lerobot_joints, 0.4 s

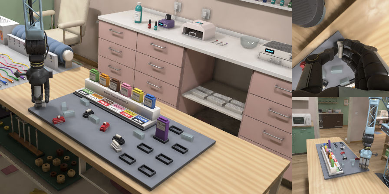R joints -38 49 10 120 -34 12 6, 434 401 896, 1 3 -100, 30 95 3, 14, tips 0 -20 175, 30 17 177, 0 18 178, -30 16 178. Torso joints 678. Camera 172 -1129 1692, 43 79 -44, 89 -44 8
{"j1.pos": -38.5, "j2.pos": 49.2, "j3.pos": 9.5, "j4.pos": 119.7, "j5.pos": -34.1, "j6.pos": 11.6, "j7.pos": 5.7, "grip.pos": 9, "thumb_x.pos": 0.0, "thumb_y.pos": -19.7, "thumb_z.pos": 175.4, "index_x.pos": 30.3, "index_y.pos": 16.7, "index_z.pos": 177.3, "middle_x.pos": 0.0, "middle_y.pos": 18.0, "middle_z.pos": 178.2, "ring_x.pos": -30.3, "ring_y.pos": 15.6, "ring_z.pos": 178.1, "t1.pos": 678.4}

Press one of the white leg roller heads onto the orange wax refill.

{"j1.pos": -37.3, "j2.pos": 47.4, "j3.pos": 11.0, "j4.pos": 120.2, "j5.pos": -33.5, "j6.pos": 13.3, "j7.pos": 5.1, "grip.pos": 0, "thumb_x.pos": 0.0, "thumb_y.pos": -15.9, "thumb_z.pos": 174.1, "index_x.pos": 30.3, "index_y.pos": 15.8, "index_z.pos": 177.5, "middle_x.pos": 0.0, "middle_y.pos": 15.2, "middle_z.pos": 177.8, "ring_x.pos": -30.3, "ring_y.pos": 14.2, "ring_z.pos": 178.0, "t1.pos": 678.4}
